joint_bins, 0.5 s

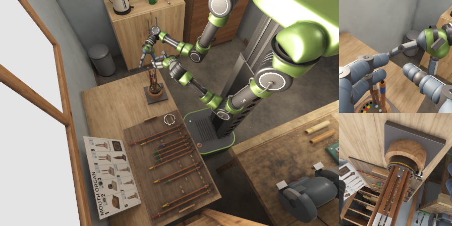R joints 49 6 92 72 -92 134, 464 -378 936, 18 66 -73, -90 -18 -39, 126, tips 0 -75 146, 12 74 147, -12 74 147. L joints -49 5 110 47 -61 62, 427 -277 1084, 60 -68 -42, -75 -66 -1, 19, tips 0 18 146, 12 -17 146, -12 -19 148. Torso joints 693. Base. Camera 559 502 1911, -12 -43 -90, -96 28 0

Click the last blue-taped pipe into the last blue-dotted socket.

128 128 128 128 128 128 255 128 128 128 128 128 128 128 128 128 130 122 142 122 122 142 20 128 126 127 128 129 127 128 130 127 128 128 128 128
